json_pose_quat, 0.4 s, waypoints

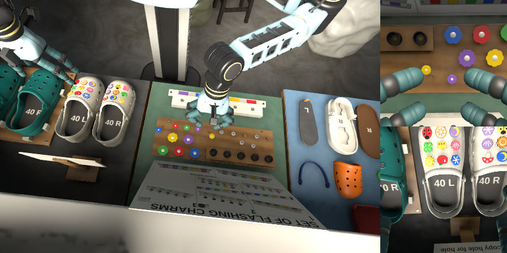R 465 -211 240, 0 0 -100, 0 100 0, 112, tips 19 -66 131, 19 66 131, -19 66 131, -19 -66 131. L 506 242 152, 28 1 -96, 3 -100 0, 32, tips 19 24 109, 19 -24 110, -19 -24 110, -19 24 110. Base. Camera 735 189 710, -36 0 -93, -15 99 6
{"right": {"position": [0.465, -0.211, 0.240], "rotation": [0.001, 0.000, -1.000, 0.000], "gripper": 0.112, "thumb": [0.019, -0.066, 0.131], "index": [0.019, 0.066, 0.131], "middle": [-0.019, 0.066, 0.131], "ring": [-0.019, -0.066, 0.131]}, "left": {"position": [0.506, 0.242, 0.152], "rotation": [0.004, -0.990, -0.014, -0.142], "gripper": 0.032, "thumb": [0.019, 0.024, 0.109], "index": [0.019, -0.024, 0.110], "middle": [-0.019, -0.024, 0.110], "ring": [-0.019, 0.024, 0.110]}, "base": [0.000, 0.000, 0.000]}

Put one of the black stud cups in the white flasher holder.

{"left": {"position": [0.549, 0.272, 0.110], "rotation": [0.005, -0.984, -0.020, -0.174], "gripper": 0.025, "thumb": [0.019, 0.022, 0.108], "index": [0.019, -0.021, 0.108], "middle": [-0.019, -0.021, 0.108], "ring": [-0.019, 0.021, 0.108]}}
